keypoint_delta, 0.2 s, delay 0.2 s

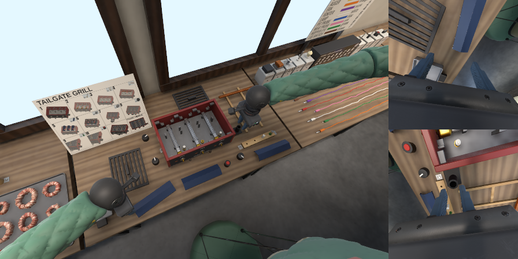R 259 745 426, 0 100 1, -40 -1 92, 27. L -228 773 85, 0 100 0, 60 0 -80, 80. Base. Camera 905, 4 88 47, 100 -4 0

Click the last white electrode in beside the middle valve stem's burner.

R611533503505499492498500509 L500500500 B500500500
